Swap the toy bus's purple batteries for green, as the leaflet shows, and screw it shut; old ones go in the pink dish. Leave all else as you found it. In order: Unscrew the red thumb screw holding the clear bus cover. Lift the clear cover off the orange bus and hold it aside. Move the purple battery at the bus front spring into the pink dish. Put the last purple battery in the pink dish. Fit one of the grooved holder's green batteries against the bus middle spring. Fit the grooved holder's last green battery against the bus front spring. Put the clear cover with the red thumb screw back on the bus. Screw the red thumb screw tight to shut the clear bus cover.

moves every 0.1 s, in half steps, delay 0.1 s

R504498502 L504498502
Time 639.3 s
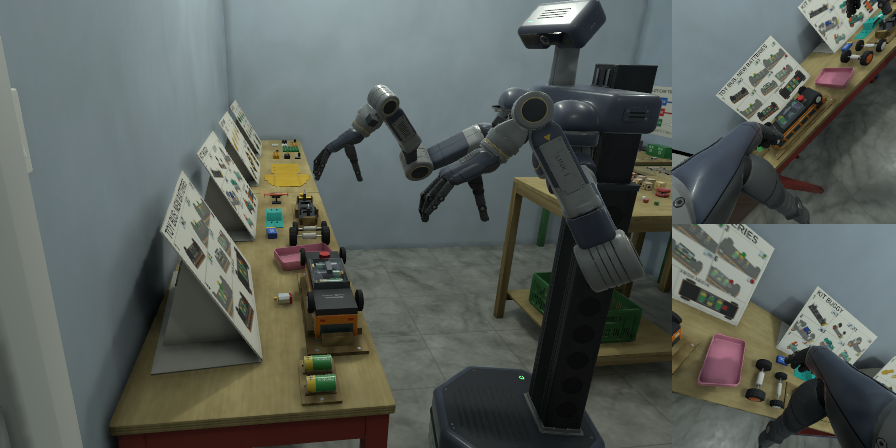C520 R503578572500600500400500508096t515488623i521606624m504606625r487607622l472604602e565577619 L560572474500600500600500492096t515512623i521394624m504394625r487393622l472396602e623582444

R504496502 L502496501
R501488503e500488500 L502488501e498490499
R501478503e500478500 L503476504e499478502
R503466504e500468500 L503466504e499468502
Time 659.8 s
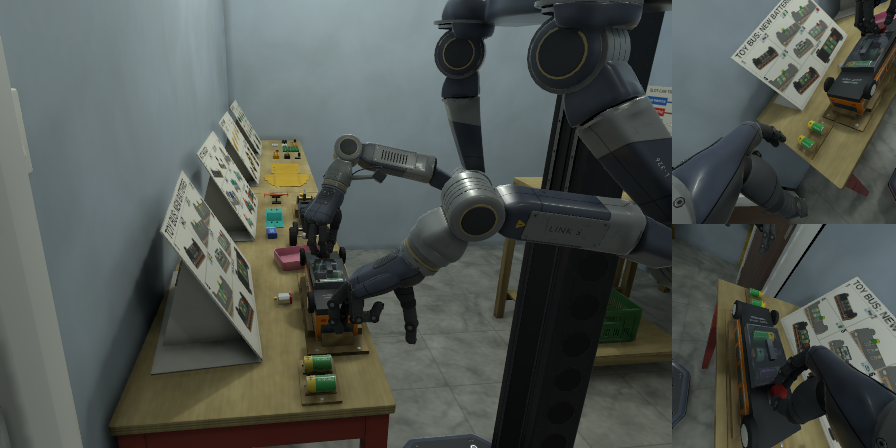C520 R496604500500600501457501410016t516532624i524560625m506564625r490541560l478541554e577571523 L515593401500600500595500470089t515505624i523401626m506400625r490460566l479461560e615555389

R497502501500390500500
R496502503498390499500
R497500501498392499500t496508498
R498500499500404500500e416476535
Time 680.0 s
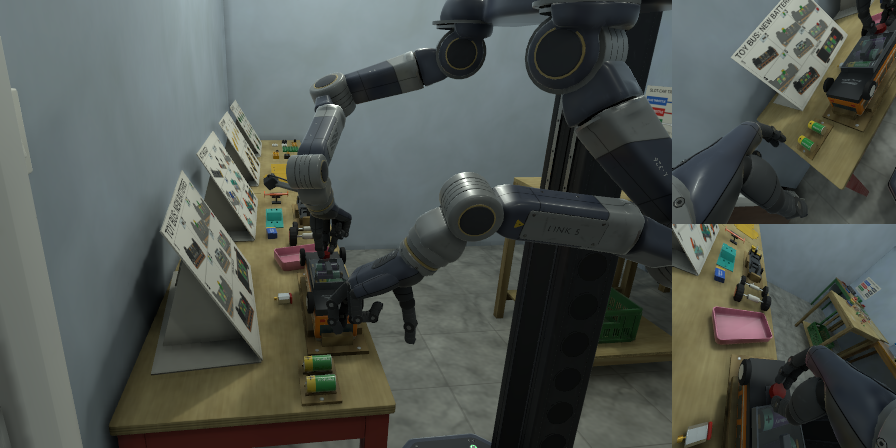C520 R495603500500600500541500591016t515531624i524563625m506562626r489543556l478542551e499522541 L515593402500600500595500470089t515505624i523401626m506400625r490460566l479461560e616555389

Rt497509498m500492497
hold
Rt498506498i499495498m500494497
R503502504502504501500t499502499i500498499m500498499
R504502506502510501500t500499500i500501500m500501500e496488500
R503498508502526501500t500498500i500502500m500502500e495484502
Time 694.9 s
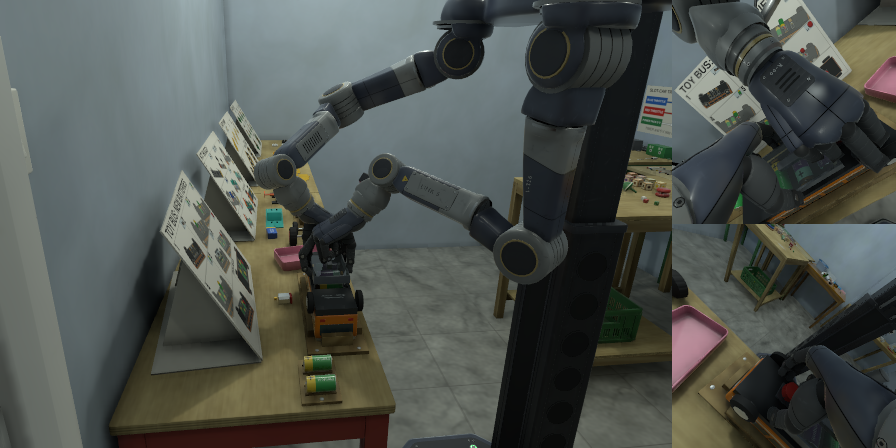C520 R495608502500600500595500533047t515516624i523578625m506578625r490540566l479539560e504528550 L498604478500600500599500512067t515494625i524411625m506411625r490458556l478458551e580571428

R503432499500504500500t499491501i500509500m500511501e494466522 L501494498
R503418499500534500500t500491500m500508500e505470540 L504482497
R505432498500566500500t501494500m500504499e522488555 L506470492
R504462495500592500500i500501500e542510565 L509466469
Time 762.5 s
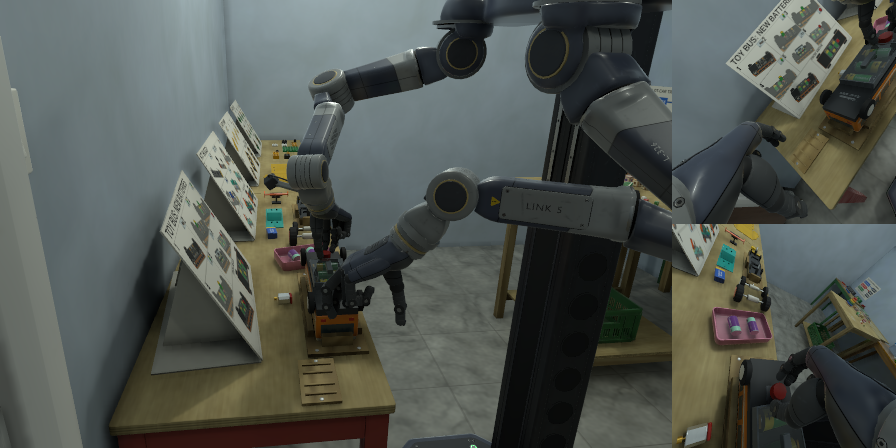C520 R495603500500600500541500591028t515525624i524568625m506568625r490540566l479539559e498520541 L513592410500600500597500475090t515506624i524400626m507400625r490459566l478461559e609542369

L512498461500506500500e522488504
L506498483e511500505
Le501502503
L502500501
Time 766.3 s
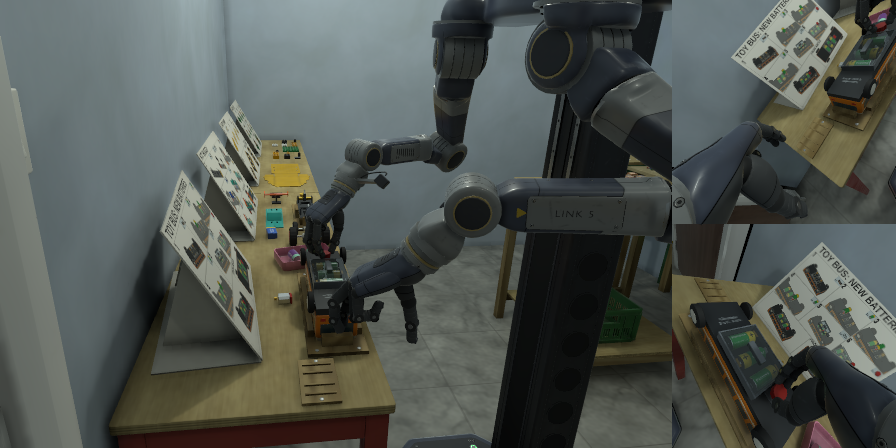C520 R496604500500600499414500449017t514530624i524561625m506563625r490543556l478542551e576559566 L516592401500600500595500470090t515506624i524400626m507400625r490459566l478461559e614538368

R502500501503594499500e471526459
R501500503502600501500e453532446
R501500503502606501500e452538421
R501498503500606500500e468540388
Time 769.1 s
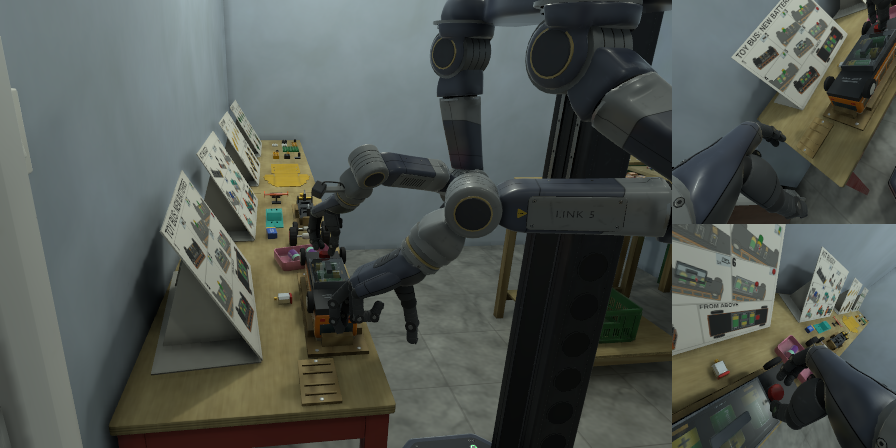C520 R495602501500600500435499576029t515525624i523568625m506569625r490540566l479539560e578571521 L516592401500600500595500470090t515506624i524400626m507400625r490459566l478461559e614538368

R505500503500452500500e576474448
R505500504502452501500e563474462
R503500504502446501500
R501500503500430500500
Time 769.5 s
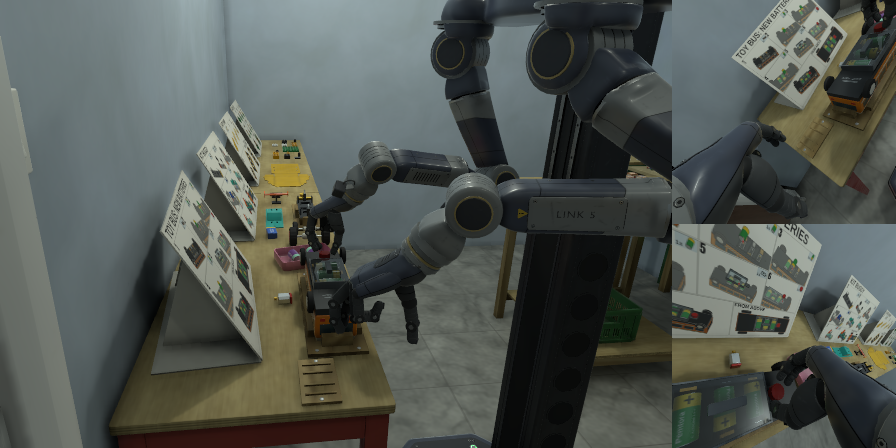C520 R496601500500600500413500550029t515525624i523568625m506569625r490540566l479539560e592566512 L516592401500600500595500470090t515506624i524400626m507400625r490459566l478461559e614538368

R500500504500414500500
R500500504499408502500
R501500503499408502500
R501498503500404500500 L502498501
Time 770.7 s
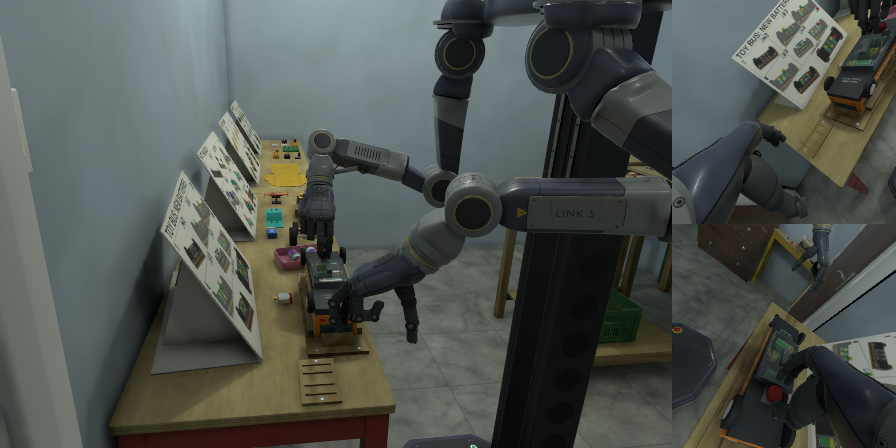C520 R495601500499600499522500402029t515525624i523568625m506569625r490540566l479539560e556570530 L516592401500600500595500470090t515506624i524400626m507400625r490459566l478461559e614538368

R502500505502416496500e423478540
R502498501501432498500e433474554
R503500504501442498500e439468561
R505502504501432498500e428456561
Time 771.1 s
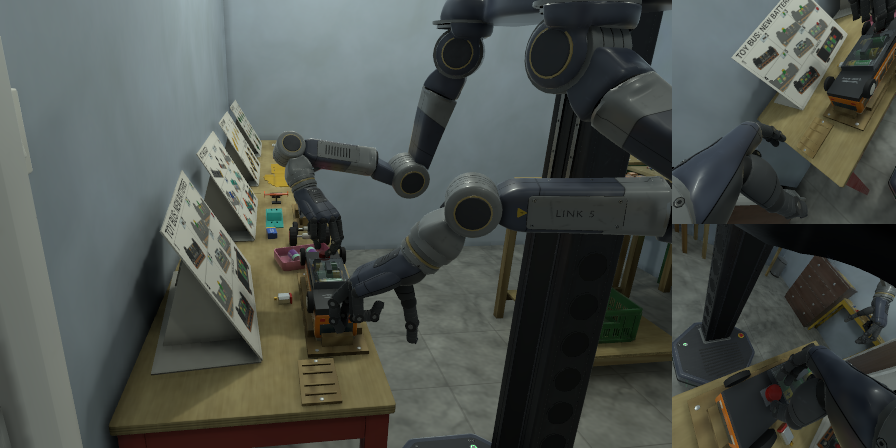C520 R495601500500600500574500433029t515525624i523568625m506569625r490540566l479539560e540565541 L516592401500600500595500470090t515506624i524400626m507400625r490459566l478461559e614538368

R503500504500412500500e411440554
R503500504500398500500e401426538
R502500501500392500500e403422517
R502500501500388500500e403412502
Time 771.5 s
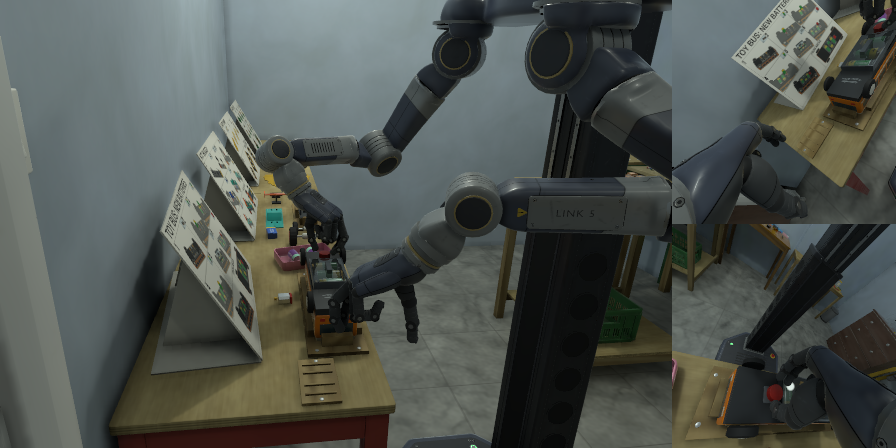C520 R495602501500600500600500495029t515525624i523568625m506569625r490540566l479539560e520550549 L516592401500600500595500470090t515506624i524400626m507400625r490459566l478461559e614538368

R503498499500388500500e402396490
R504500502500392500500e409384478
R504504502501398498500e421384461
R503506504501416498500e445410458
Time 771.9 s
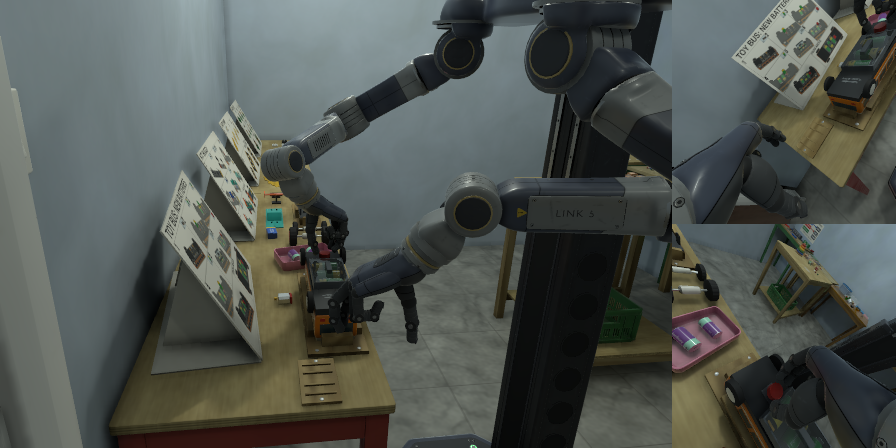C520 R495602500499600500577501564029t515525624i523568625m506569625r490540566l479539560e505532547 L516592401500600500595500470090t515506624i524400626m507400625r490459566l478461559e614538368

R503508504501448498500
R504508502500474500500e493488488
R504504502500490500500e496494494
hold
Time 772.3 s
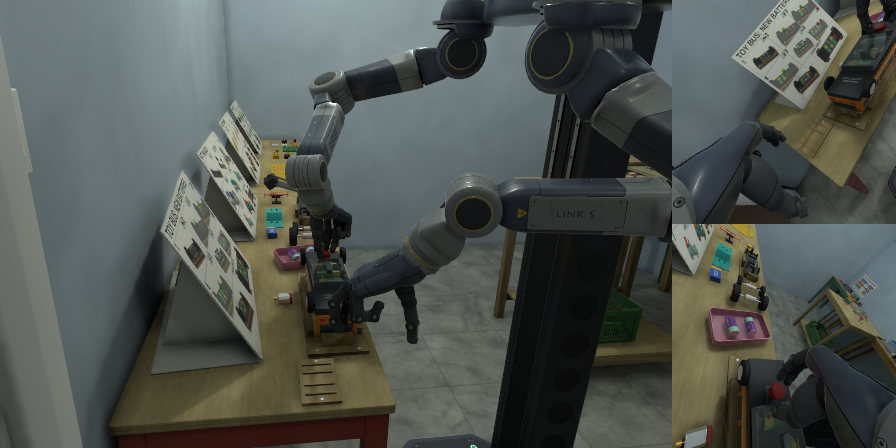C520 R495603500500600500542500591029t515525624i523568625m506569625r490540566l479539560e498520541 L516592401500600500595500470090t515506624i524400626m507400625r490459566l478461559e614538368

R501500503
hold
R501500503500502500500t500505500i500496500m500495500
R501500503500504500500
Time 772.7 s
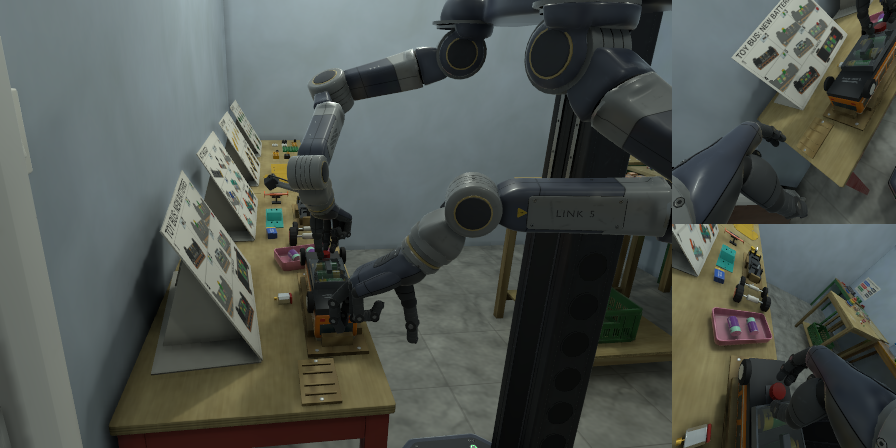C520 R495603500500600500542500591029t515525624i523568625m506569625r490540566l479539560e498520541 L516592401500600500595500470090t515506624i524400626m507400625r490459566l478461559e614538368

R502500505500506500500i500496500m500495500
R502500505500508500500t501500500i500495500m500495500
R503500504500526500500t501500500m500495500
R501502503500566500500i500495500m500499500
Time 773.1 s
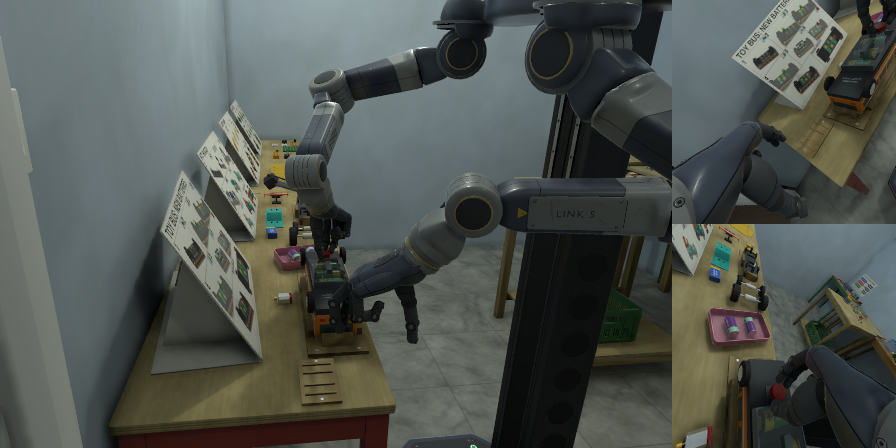C520 R495603501500600500545500589022t514527625i523564625m506563625r490540566l479539560e498520541 L516592401500600500595500470090t515506624i524400626m507400625r490459566l478461559e614538368

R499502502500596500500t502506499i500499499m500499499l500500499e522526537
R499502502500608500500t503510498i499497499m500497498r500500498l500500498
R500500500499610502500t502513497i499496498m499494497r500500497l500500497e534528557
R502500501499608502500t502511497l501500497
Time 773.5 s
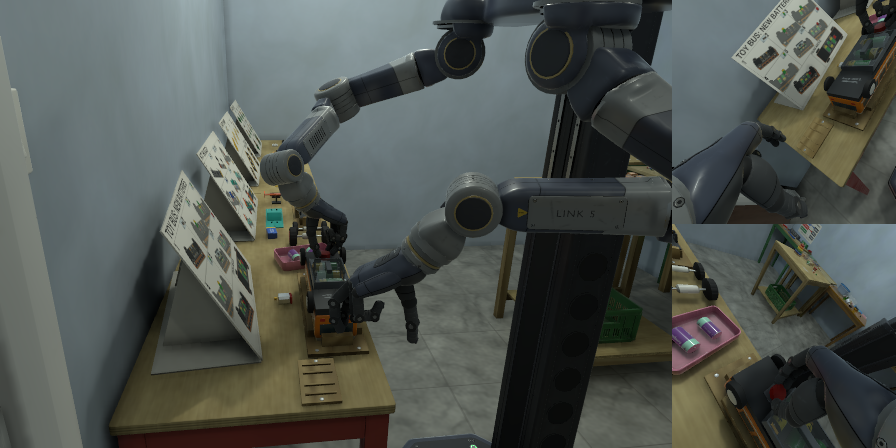C520 R495603501500600501589499546019t514529624i524562625m507562625r490540566l479539559e502526548 L516592401500600500595500470090t515506624i524400626m507400625r490459566l478461559e614538368

R502500501497606501500i499494498m499493497r500500497e552530570
R504500502498606499500m500494498r500500497l501501497
R502500501500608500500t501507499i499496499m500496499e576532573
R501500503500608500500t501508498m500495499r500500497l500500498
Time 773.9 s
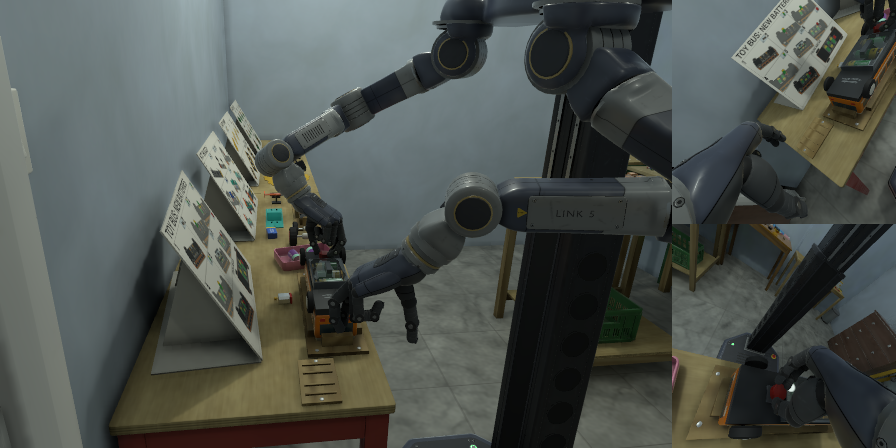C520 R495604501500600500594500466017t514529624i523561625m506562625r490540562l479539556e513532563 L516592401500600500595500470090t515506624i524400626m507400625r490459566l478461559e614538368

R501500503500608500500t501510498l500500498e598532564
R501500503500608500500t502511497i499495499m500494498r500501497l500500498
R503502504500606500500l500501498e608528544
R503502504502606501500
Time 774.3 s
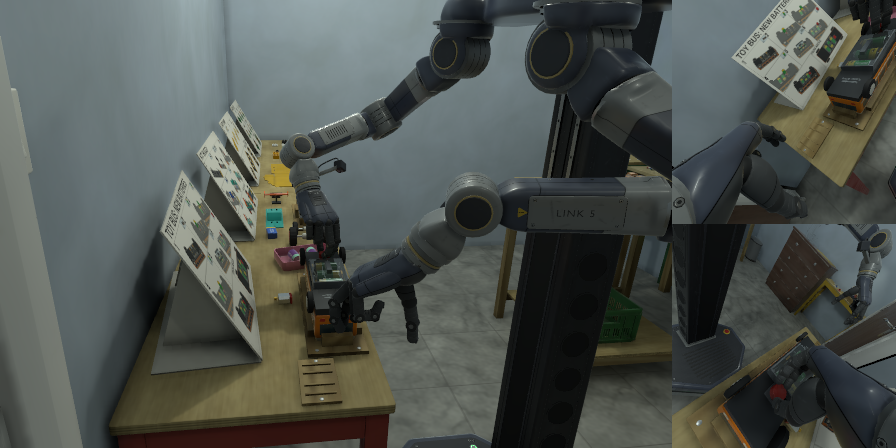C520 R495603501501600500540500408017t514530624i523562625m506562625r491540559l479540553e534539577 L516592401500600500595500470090t515506624i524400626m507400625r490459566l478461559e614538368

R504502502502606501500m500493497r499501499l500501499
R504502502502602501500
R504502502502598501500e605554467
R505502503502596501500t502509498i499495498r500501499l500501499
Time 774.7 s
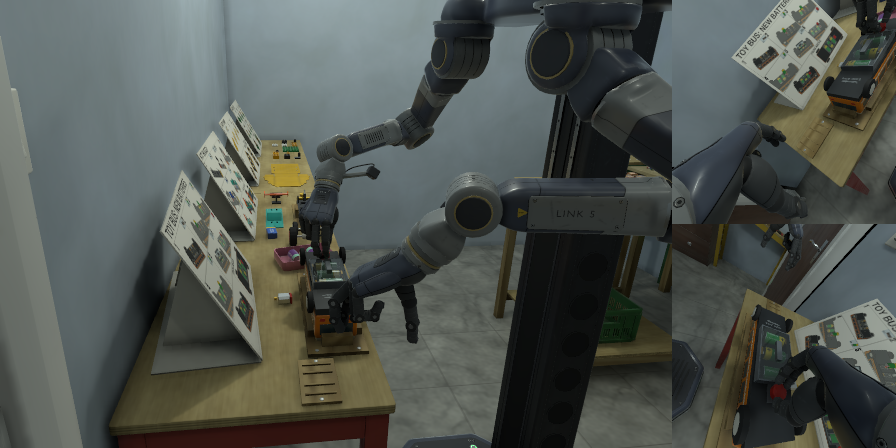C520 R495603501500600500454500411017t513530624i523561625m506563625r490542557l479541551e562549578 L516592401500600500595500470090t515506624i524400626m507400625r490459566l478461559e614538368

R505502503502596501500
R503502504503594499500e566552421
R501500503503590499500e524534443
R501500503503590499500e490526457
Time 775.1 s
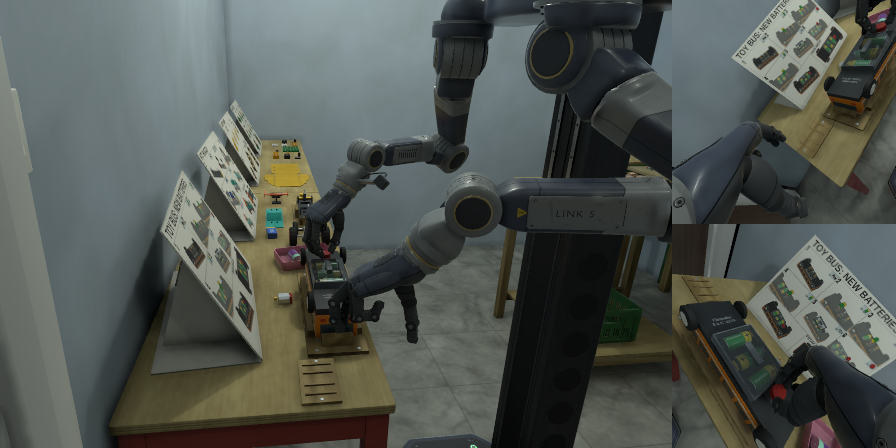C520 R495603501500600500407500463017t514530624i524562625m506562625r490542556l478542551e577560563 L516592401500600500595500470090t515506624i524400626m507400625r490459566l478461559e614538368

R501500503500596500500e464528456
R501500503500602500500e453534437
R499498502502606501500e456540407
R499498502501604503500e481538375
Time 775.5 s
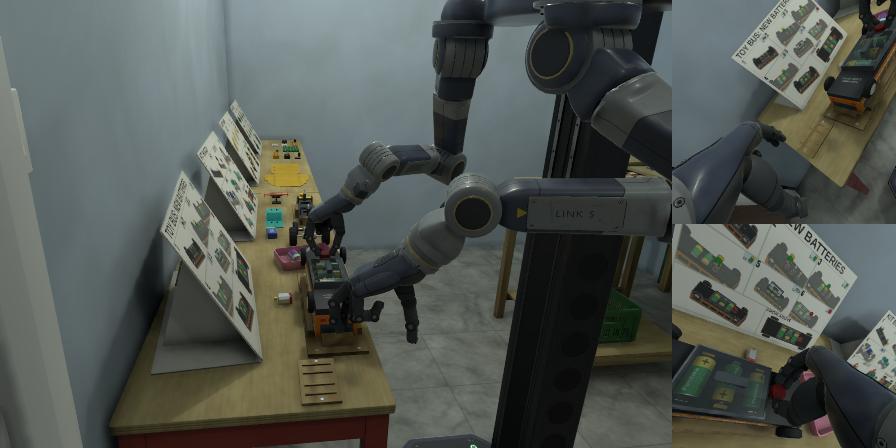C520 R495604501501600499403501525017t514530624i523561625m506562625r490542556l478542551e571565555 L516592401500600500595500470090t515506624i524400626m507400625r490459566l478461559e614538368

R502500501502596501500t500511497m500495498r500501500
R504500502501590498500t500508498i500497500m500496499
R505502503501592498500t500507498i500498500m500497499r500500501l500499502
R505502503500594500500r500499502
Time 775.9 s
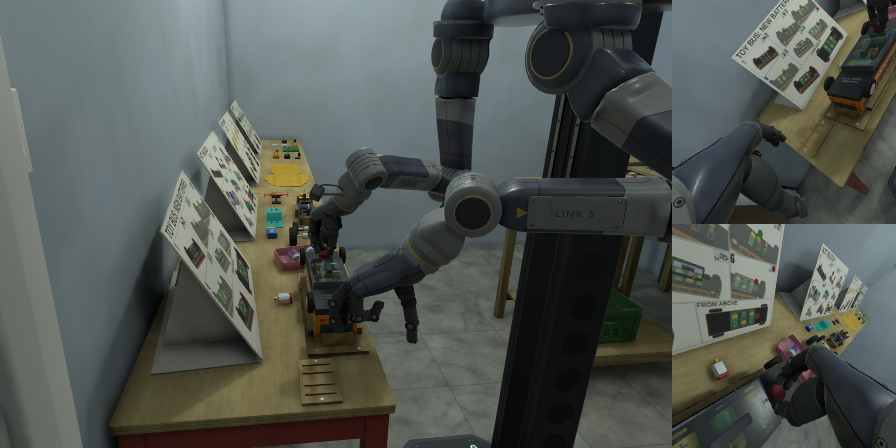C520 R495603501500600500445500584016t513530624i523560625m506561625r490543556l478542551e572571522 L516592401500600500595500470090t515506624i524400626m507400625r490459566l478461559e614538368

R502502501500568500500
R499502502500530500500
Rt501505499i499497499m500495499r500500501l501500501
hold
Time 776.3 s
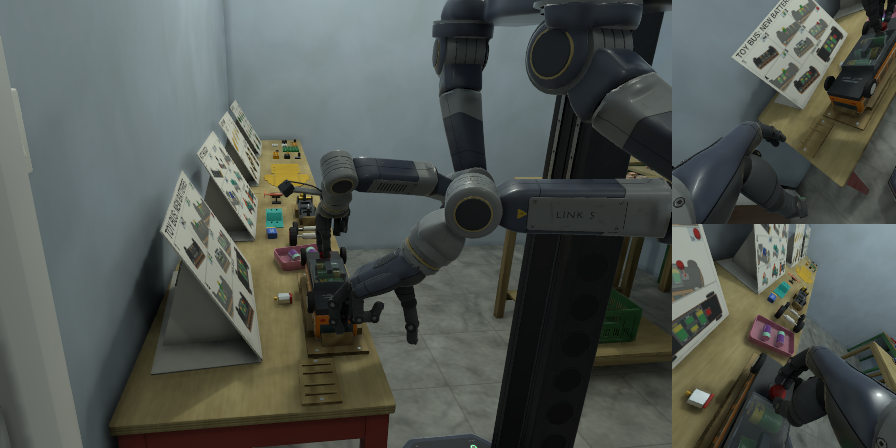C520 R495603501500600500491500600016t513531624i524561625m507562625r490542558l478541552e572566497 L516592401500600500595500470090t515506624i524400626m507400625r490459566l478461559e614538368

Rm500496499r500500501
R502502501500496500500t501503500i500499500m500499499
R502500501500494500500t499500500i500501500m500501500r500500499l499500499
R501498503498480499500t499499500i500502500m500502500e516500508
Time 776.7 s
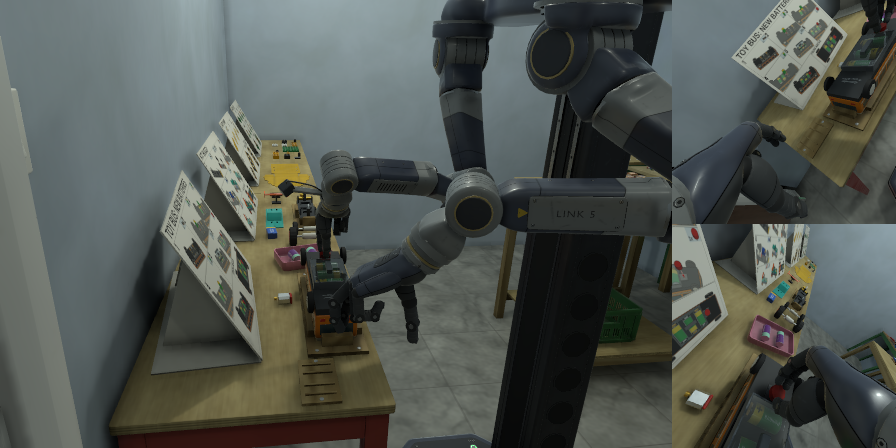C520 R495603501500600501490499600017t513530624i524561625m507562625r490542559l479541553e572566497 L516592401500600500595500470090t515506624i524400626m507400625r490459566l478461559e614538368

R501494503498462499500t499497500i500503500m500503500e526506524
R501492503500456500500t500496500i500504500m500504500
R501496503500458500500i500505500m500505500r500499502l501500501
R501498503500460500500t502498500i500504500l501500503
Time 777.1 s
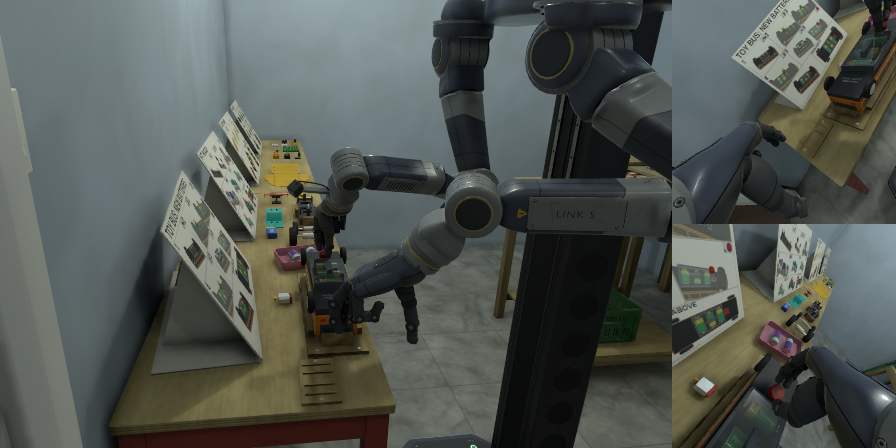C520 R495602501500600500468500595022t512527624i524564625m507565626r490542558l477541552e576567503 L516592401500600500595500470090t515506624i524400626m507400625r490459566l478461559e614538368

R501498503500462500500l501500503
R501498503499462502500r500500502l500500503
R501496503499460502500t501500500i500501500l500500503
R499494502498456499500r500500502l500500502
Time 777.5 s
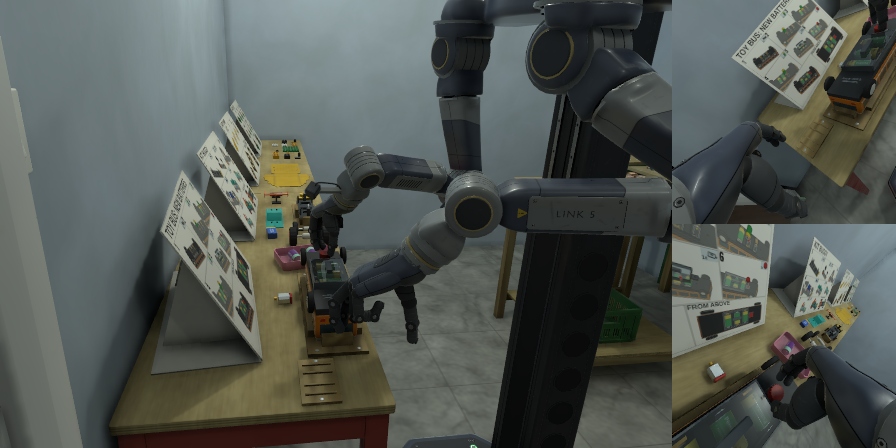C520 R495602501500600501442499581028t514525624i524568625m507568626r490541560l478541555e574571522 L516592401500600500595500470090t515506624i524400626m507400625r490459566l478461559e614538368

R501498503499452497500r500500502l500500502
R505502504499452497500
R505502503498452499500r500500502
R504500502500436500500r500500502l501499501
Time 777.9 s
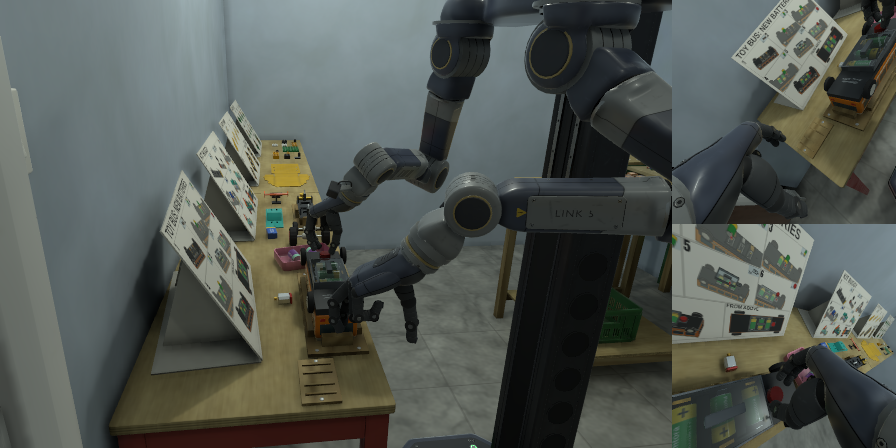C520 R495602501500600500415500552028t515525624i524569625m507568626r490541563l478540558e557564556 L516592401500600500595500470090t515506624i524400626m507400625r490459566l478461559e614538368

R502498501500410500500
R504500502501394498500r500500502
R503500504499390497500r500499501l500499501
R504500502498390499500
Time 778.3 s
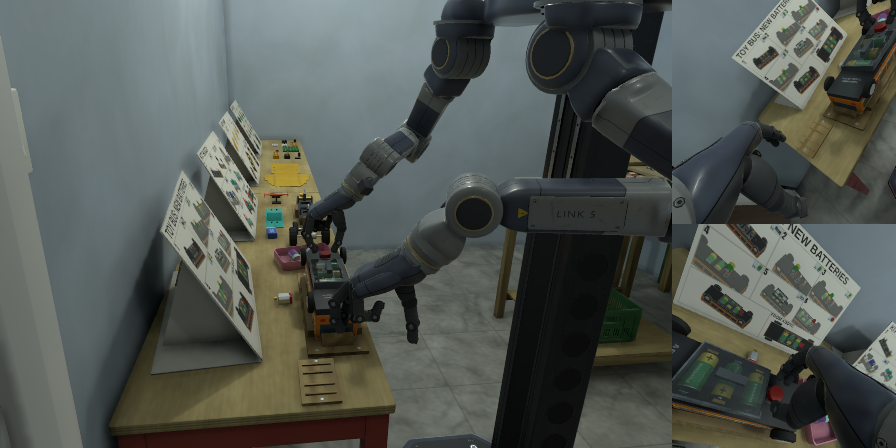C520 R495602501500600501400500497028t515525624i524569625m507568626r490541565l479540559e550549575 L516592401500600500595500470090t515506624i524400626m507400625r490459566l478461559e614538368

R504498500497396501500
R503498499498400499500e378320518
R500498500498402499500
R494496499497408501500
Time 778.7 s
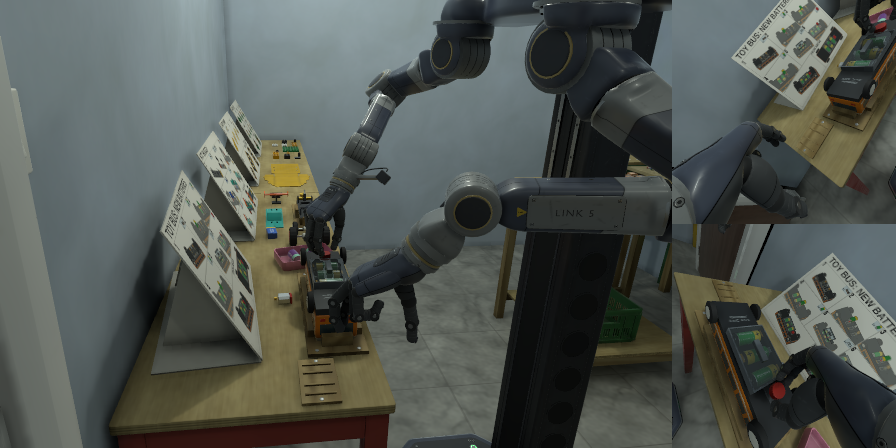C520 R496602501501600501432501426028t515525624i524569625m507568626r490540566l478539560e531516588 L516592401500600500595500470090t515506624i524400626m507400625r490459566l478461559e614538368

R490492497496434503500e399378406
R496494498497462501500e458448450
R508500502499476497500
R505500503501482498500
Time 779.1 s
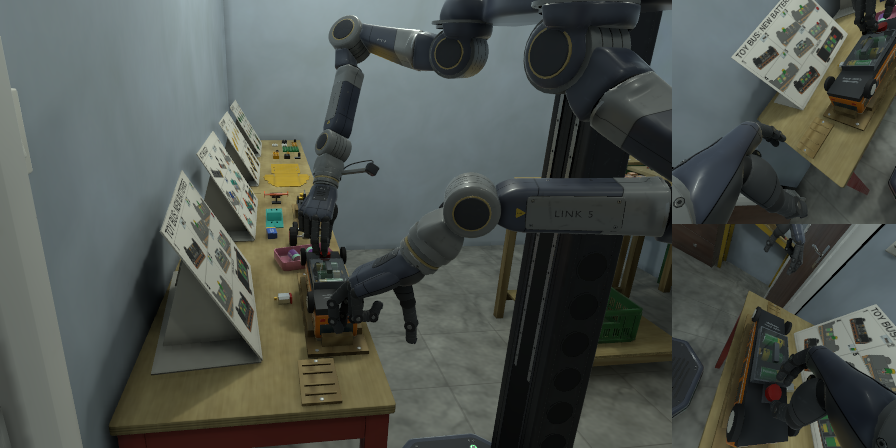C520 R495601501500600500478500402028t515525624i524569625m507568626r490540566l478539560e509488572 L515592401500600500595500470090t515506624i524400626m507400625r490459566l478461559e614538368

R501500503500482500500e492496489
R498500499500482500500
R500500500500482500500
R502500501500482500500
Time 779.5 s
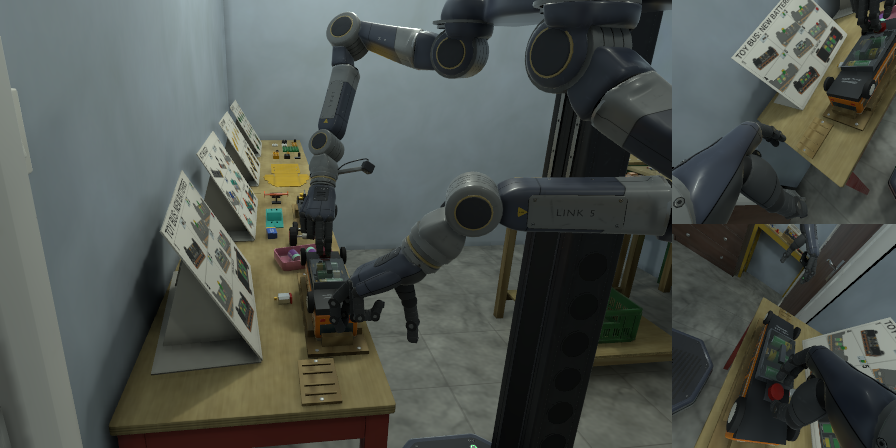C520 R495602501500600500490500400028t515525624i524569625m507568626r490540566l478539560e507487570 L516592401500600500595500470090t515506624i524400626m507400625r490459566l478461559e614538368

R502500501500482500500e495500493
R502498501500482500500
R502498501500482500500
R503498499500476500500e495504493
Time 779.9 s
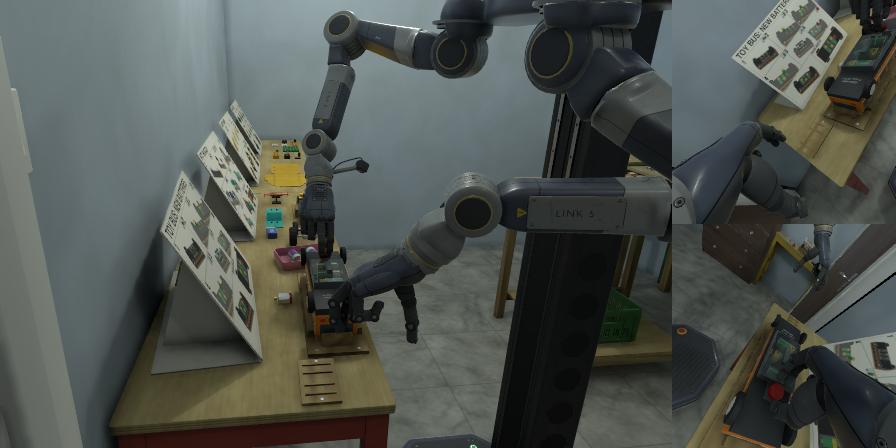C520 R495601501500600500506500400028t515525624i524569625m507568626r490540566l478539560e505487567 L516592401500600500595500470090t515506624i524400626m507400625r490459566l478461559e614538368

R502498496497446501500e490520488
R503500499498410499500e486540484
R502500501500392500500e482564482
R501500503502388501500e483578472
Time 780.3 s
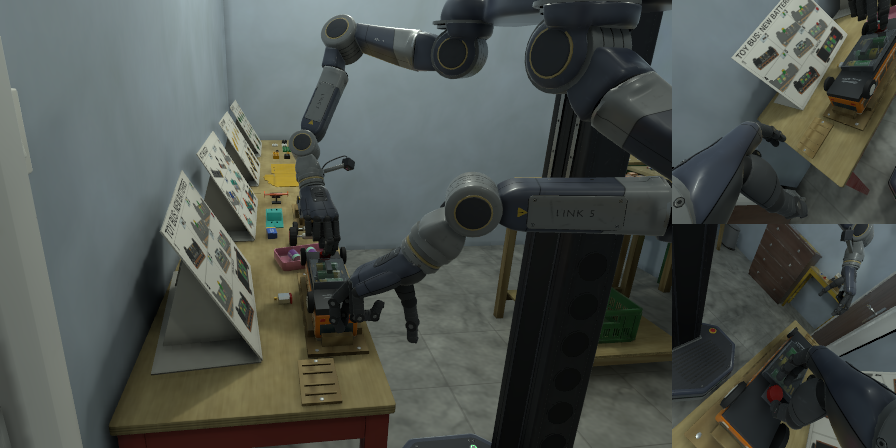C520 R495601500500600499544499410028t515525624i524569625m507568626r490540566l478539560e504491565 L516592401500600500595500470090t515506624i524400626m507400625r490459566l478461559e614538368

R500500504502388501500e473556447
R501500503502388501500
R503498499502388501500
R502498496500386500500e471512414
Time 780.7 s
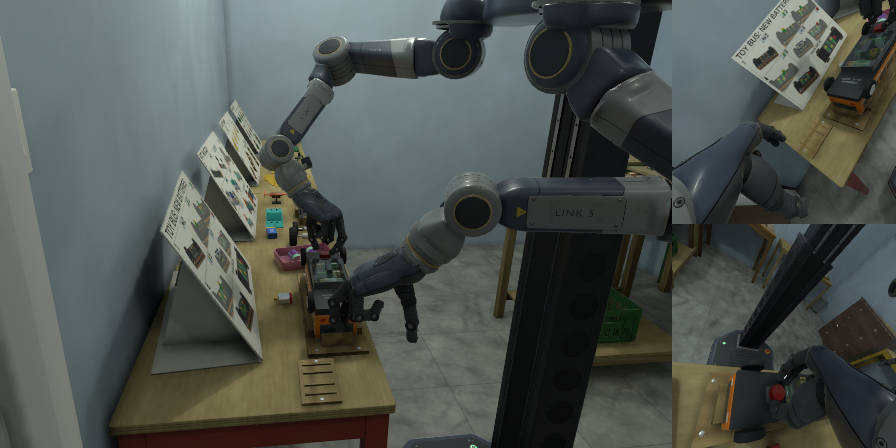C520 R495602501500600500596500473028t515525624i524569625m507568626r490540566l478539560e498502555 L516592401500600500595500470090t515506624i524400626m507400625r490459566l478461559e614538368

R501500498501386498500
R503500499501388498500
R504500500500394500500e491500446
R504504500500404500500
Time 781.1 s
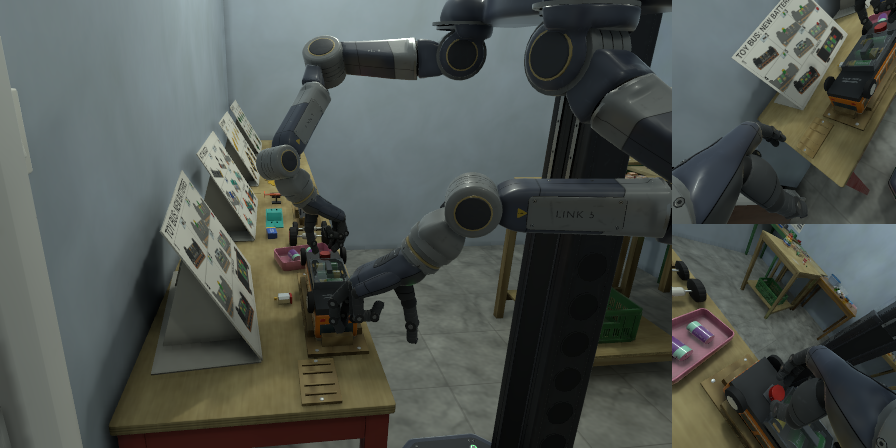C520 R495602501500600500577500563028t515525624i524569625m507568626r490540566l478539560e493502535 L516592401500600500595500470090t515506624i524400626m507400625r490459566l478461559e614538368

R503508499500432500500
R502510501500460500500
R501506503500482500500
R502502501
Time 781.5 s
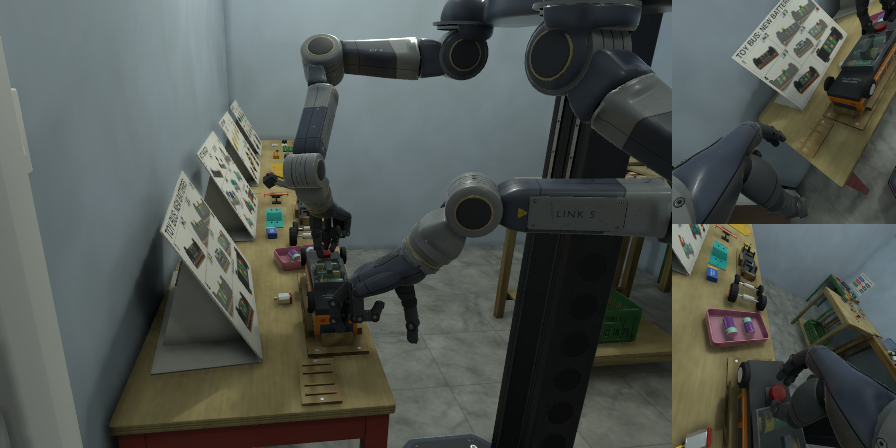C520 R495603501501600500542500591028t515525624i524569625m507568626r490540566l478539560e492502530 L516592401500600500595500470090t515506624i524400626m507400625r490459566l478461559e614538368

hold
hold
R504500502499504502500t500503500i500497500m500496500
R504500502499508502500t500504500i500495500m500494500
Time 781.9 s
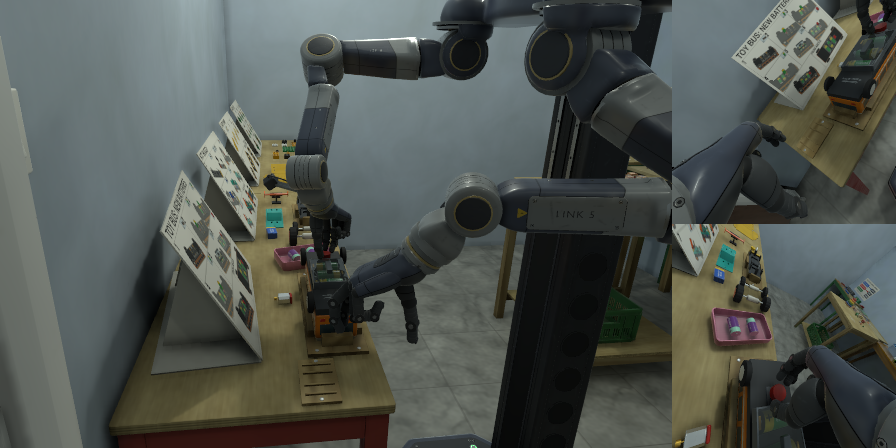C520 R495603501500600500542500591028t515526624i524568625m507568626r490540566l478539560e492502530 L516592401500600500595500470090t515506624i524400626m507400625r490459566l478461559e614538368

R502500501500508500500t500504500
R502500501501514498500t500504500i500495500m500494500
R504500502500548500500t500504500i500495500m499499499
R503502504500586500500t501500500i500495500e509528549
